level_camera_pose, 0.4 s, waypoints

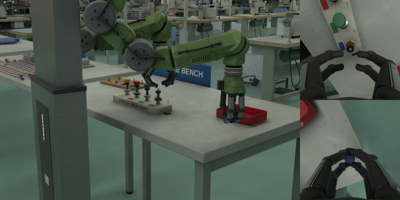R 272 428 1380, 0 100 0, 22 0 -98, 0, tips 19 -3 146, 18 3 146, -18 3 146, -18 -3 147. L 38 386 1683, 0 100 0, 94 0 34, 28, tips 18 22 131, 18 -22 130, -18 -22 130, -18 22 130. Base. Camera 1313, 0 25 97, 100 0 0
R568607595500600500522500402000t500500500i500500500m500500500r500500500 L509597671500600500594500534028t500500500i500500500m500500500r500500500 B500500500

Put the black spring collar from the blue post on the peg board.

Rt499502499i500495498m500496498r500505498 L509604671500600500594500533017t500492500i500508500m500508500r500493500
